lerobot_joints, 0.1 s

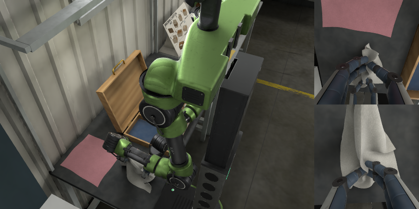R joints -75 -11 95 1 -42 157, 210 139 34, 24 0 -97, 4 -100 1, 0, tips 0 -7 146, 12 4 148, -12 3 148. L joints -2 -20 115 40 -92 94, 330 144 105, 0 0 -100, 1 -100 0, 0, tips 0 9 146, 12 -5 148, -12 -6 147. Torso joints 812. Base. Camera -185 785 1357, 31 -61 -73, -89 -45 0
{"right_j1.pos": -74.9, "right_j2.pos": -11.3, "right_j3.pos": 94.6, "right_j4.pos": 0.7, "right_j5.pos": -41.8, "right_j6.pos": 157.4, "right_grip.pos": 0, "right_thumb_x.pos": 0.0, "right_thumb_y.pos": -6.9, "right_thumb_z.pos": 146.1, "right_index_x.pos": 11.5, "right_index_y.pos": 4.4, "right_index_z.pos": 147.7, "right_middle_x.pos": -11.5, "right_middle_y.pos": 3.5, "right_middle_z.pos": 147.6, "left_j1.pos": -1.5, "left_j2.pos": -20.4, "left_j3.pos": 114.9, "left_j4.pos": 40.0, "left_j5.pos": -92.1, "left_j6.pos": 94.2, "left_grip.pos": 0, "left_thumb_x.pos": 0.0, "left_thumb_y.pos": 9.2, "left_thumb_z.pos": 146.3, "left_index_x.pos": 11.5, "left_index_y.pos": -4.7, "left_index_z.pos": 147.8, "left_middle_x.pos": -11.5, "left_middle_y.pos": -6.2, "left_middle_z.pos": 147.2, "t1.pos": 812.3, "forward.pos": 0.0, "left.pos": 0.0, "turn_left.pos": 0.0}

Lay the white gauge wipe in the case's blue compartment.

{"right_j1.pos": -75.0, "right_j2.pos": -11.6, "right_j3.pos": 97.5, "right_j4.pos": 0.6, "right_j5.pos": -44.4, "right_j6.pos": 157.5, "right_grip.pos": 0, "right_thumb_x.pos": 0.0, "right_thumb_y.pos": 16.1, "right_thumb_z.pos": 133.1, "right_index_x.pos": 11.5, "right_index_y.pos": -15.1, "right_index_z.pos": 137.1, "right_middle_x.pos": -11.5, "right_middle_y.pos": -16.4, "right_middle_z.pos": 137.6, "left_j1.pos": -1.5, "left_j2.pos": -19.8, "left_j3.pos": 115.5, "left_j4.pos": 40.0, "left_j5.pos": -93.1, "left_j6.pos": 95.0, "left_grip.pos": 0, "left_thumb_x.pos": 0.0, "left_thumb_y.pos": -14.5, "left_thumb_z.pos": 132.8, "left_index_x.pos": 11.5, "left_index_y.pos": 15.2, "left_index_z.pos": 137.6, "left_middle_x.pos": -11.5, "left_middle_y.pos": 11.6, "left_middle_z.pos": 138.4, "t1.pos": 812.3, "forward.pos": 0.0, "left.pos": 0.1, "turn_left.pos": 0.0}
